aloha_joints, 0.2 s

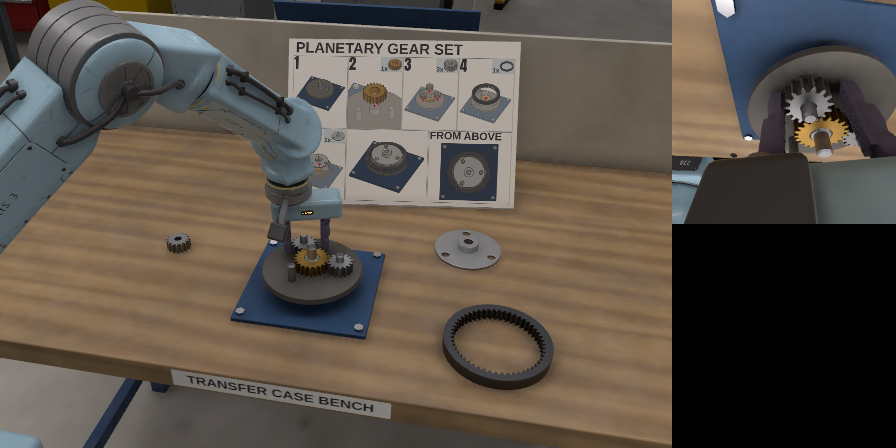R joints 44 47 18 85 -32 59 -55, 551 -324 56, 1 0 -100, 31 -95 0, 46. Torso joints 524. Base. Camera -240 -557 644, 81 17 -56, 20 -98 0
[0.771, 0.819, 0.308, 1.488, -0.559, 1.022, -0.961, 0.64, 0.524, 0.000, 0.000, 0.000]

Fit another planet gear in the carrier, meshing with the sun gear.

[0.771, 0.819, 0.307, 1.489, -0.559, 1.018, -0.960, 0.75, 0.524, 0.000, 0.000, 0.000]
